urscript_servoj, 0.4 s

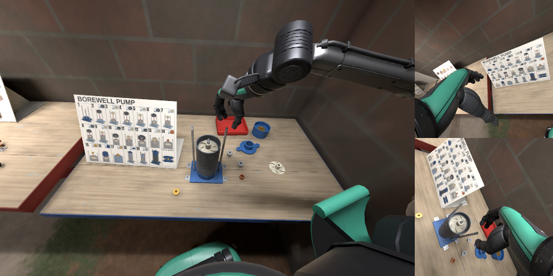R joints 115 78 -92 140 75 -77 47, 402 -204 1056, 2 -10 -99, 96 26 -1, 36, tips 15 21 124, 24 72 125, 6 72 126, -10 40 66, -22 39 59. L joints 92 62 -40 120 79 -109 47, 426 246 1210, 0 0 -100, -100 0 0, 96, tips 15 12 123, 21 -106 124, 4 -106 125, -13 -107 122, -28 -104 102. Torso joints 254. Base. Head -20 40. Camera 129 -30 1308, 64 -26 -72, -34 -94 4
servoj([2.0107, 1.3621, -1.6013, 2.4388, 1.3039, -1.3365, 0.8213]) # right
rq_move(161) # right
set_thumb([0.015, 0.021, 0.124]) # right
set_index([0.024, 0.072, 0.125]) # right
set_middle([0.006, 0.072, 0.126]) # right
set_ring([-0.010, 0.040, 0.066]) # right
set_little([-0.022, 0.039, 0.059]) # right
servoj([1.6054, 1.0888, -0.6941, 2.0897, 1.3864, -1.9029, 0.8255]) # left
rq_move(0) # left
set_thumb([0.015, 0.012, 0.123]) # left
set_index([0.021, -0.106, 0.124]) # left
set_middle([0.004, -0.106, 0.125]) # left
set_ring([-0.013, -0.107, 0.122]) # left
set_little([-0.028, -0.104, 0.102]) # left
set_torso([0.254])
set_base([0.000, 0.000, 0.0000])
set_head([-0.3494, 0.6993])

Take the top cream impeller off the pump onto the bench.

servoj([1.9575, 0.8946, -1.6960, 2.2801, 1.1323, -1.7196, 1.6502]) # right
rq_move(160) # right
set_thumb([0.015, 0.022, 0.124]) # right
set_index([0.024, 0.073, 0.125]) # right
set_little([-0.021, 0.039, 0.059]) # right
servoj([1.6084, 1.0865, -0.6939, 2.0933, 1.3884, -1.9060, 0.8310]) # left
